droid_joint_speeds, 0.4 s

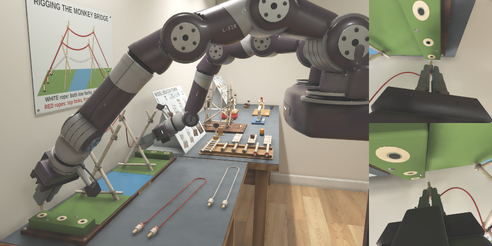R joints 15 80 7 73 148 46 11, 682 -270 83, 88 15 -45, -17 99 0, 11. L joints 17 67 30 42 76 22 -102, 685 295 86, 62 -18 -76, 29 96 0, 11. Torso joints 766. Base. Camera 179 892 395, 26 -95 -19, -96 -27 0

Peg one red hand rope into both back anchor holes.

[0.14, 0.12, -0.05, -0.15, -0.21, -0.03, 0.11, 1.00, -0.01, 0.09, -0.05, -0.05, -0.02, -0.01, 0.03, 1.00, 0.000, 0.000, 0.000, 0.000]
